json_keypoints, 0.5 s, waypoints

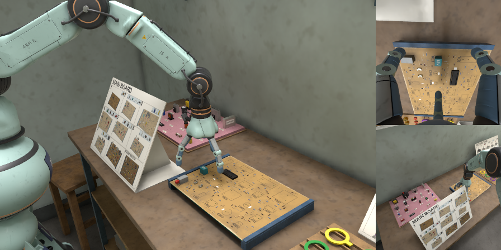R 507 -299 83, -2 2 -100, 90 -44 -2, 140, tips 0 -79 147, 68 39 147, -67 39 147. Base. Camera 8 -1124 626, 44 80 -40, 85 -52 -9
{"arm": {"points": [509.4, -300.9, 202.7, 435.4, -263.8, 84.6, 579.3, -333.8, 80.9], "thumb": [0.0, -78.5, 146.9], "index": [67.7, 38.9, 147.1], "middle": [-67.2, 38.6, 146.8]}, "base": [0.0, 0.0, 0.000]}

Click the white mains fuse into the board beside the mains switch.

{"arm": {"points": [521.2, -257.2, 209.5, 459.0, -243.2, 90.7, 579.3, -266.4, 88.3], "thumb": [0.0, -62.9, 146.9], "index": [49.5, 28.5, 147.0], "middle": [-47.1, 26.9, 146.7]}, "base": [-0.1, 0.0, 0.000]}
